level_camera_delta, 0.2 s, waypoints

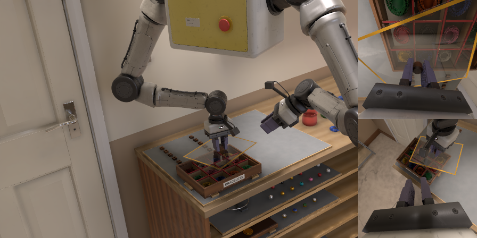R 220 641 1230, -74 64 19, 25 0 97, 18. L 70 778 1368, 1 100 -3, -94 -1 -33, 21. Base. Camera 864, -5 43 90, 99 11 0

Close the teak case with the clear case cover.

R500500500 L490501457499520500479 B500500500
